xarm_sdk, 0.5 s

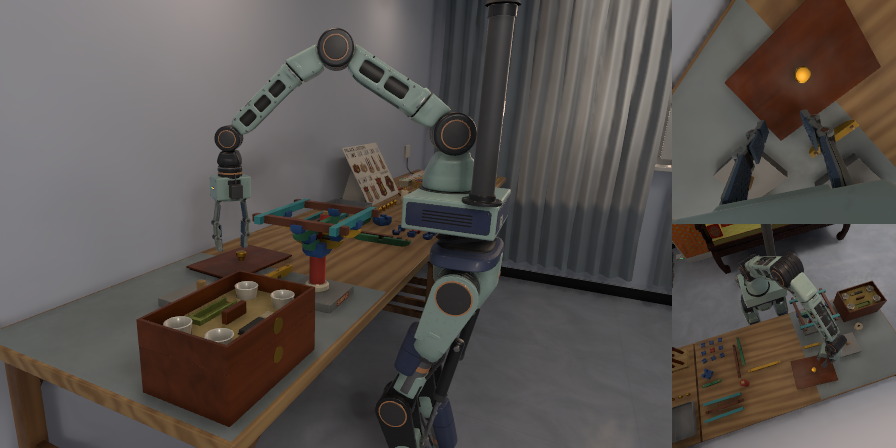R 553 244 894, 1 0 -100, -52 -86 0, 58. Base. Camera -232 1230 1273, 42 -87 -25, -90 -44 3
arm.set_servo_cartesian([553.1, 244.2, 894.3, -179.7, -0.2, -31.1])
arm.set_gripper_position(360)
base.move(0.0, 0.0, 0.0)

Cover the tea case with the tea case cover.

arm.set_servo_cartesian([583.5, 173.1, 876.3, -180.1, -0.3, -21.6])
base.move(0.0, 0.1, 0.0)
